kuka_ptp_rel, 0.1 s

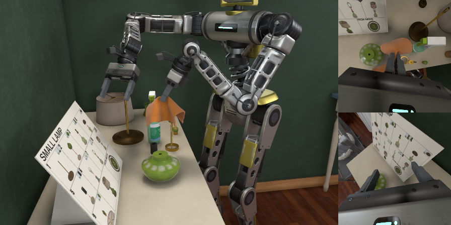R joints 95 34 -107 94 62 -41 -132, 590 -74 287, 60 33 -73, 48 -88 0, 88. L joints 24 -9 -26 115 14 -112 166, 424 -10 259, 32 -37 -87, -76 -64 -1, 5. Torso joints 461. Base. Camera 1020 807 570, -57 -75 -34, -79 61 -2

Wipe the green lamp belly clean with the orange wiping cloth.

L: GRIP(0.0)
